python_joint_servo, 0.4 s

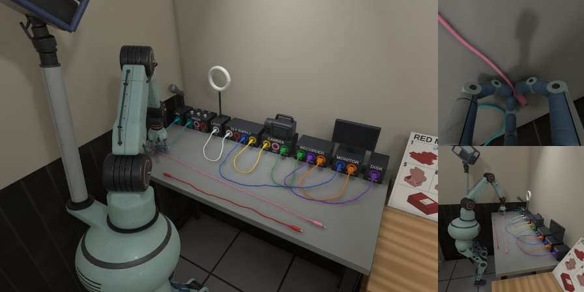R joints -33 34 108 6 26 -81, 382 304 0, 1 16 -99, -32 94 14, 9, tips 0 -7 132, 13 8 132, -13 7 132. Torso joints 269. Base. Camera -443 -614 786, 70 46 -54, 53 -85 -4
arm.servo_j([-0.580, 0.588, 1.885, 0.105, 0.453, -1.418])
arm.gripper.move(0.009)
arm.move_thumb(0.000, -0.007, 0.132)
arm.move_index(0.013, 0.008, 0.132)
arm.move_middle(-0.013, 0.007, 0.132)
torso.move(0.269)
base.move(0.000, 0.000, 0.000)

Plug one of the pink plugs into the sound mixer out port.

arm.servo_j([-0.580, 0.591, 1.885, 0.107, 0.451, -1.420])
arm.gripper.move(0.008)
arm.move_thumb(0.000, 0.013, 0.113)
arm.move_index(-0.014, -0.008, 0.104)
arm.move_middle(0.015, -0.008, 0.104)
